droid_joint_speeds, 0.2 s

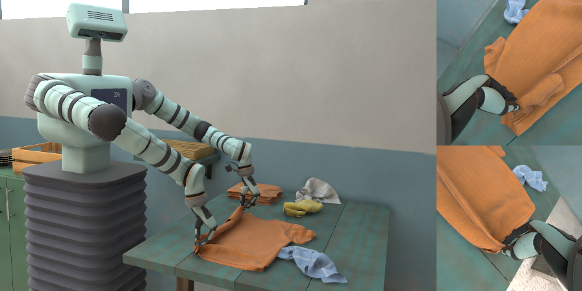R joints 79 35 -102 83 84 -59 89, 478 -96 851, -37 -3 -93, 92 7 -37, 0, tips 13 36 104, 19 46 105, 3 38 105. L joints 42 46 -48 86 76 -87 66, 492 245 863, -37 -1 -93, -93 0 37, 0, tips 14 -32 105, 18 -43 106, 4 -41 104. Torso joints 331. Base. Camera 981 -1110 1324, -40 90 -16, 91 41 3

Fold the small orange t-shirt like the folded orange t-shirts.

[-0.01, -0.01, 0.00, -0.04, 0.02, 0.00, 0.00, 1.00, 0.000, 0.000, 0.000, 0.000, 0.000, 0.000, 0.000, 0.000, 0.000, 0.04, -0.03, -0.02, -0.07, 0.03, -0.03, -0.02, 1.00, 0.000, 0.000, 0.000, 0.000, 0.000, 0.000, 0.000, 0.000, 0.000, 0.000, 0.000, 0.000, 0.00]
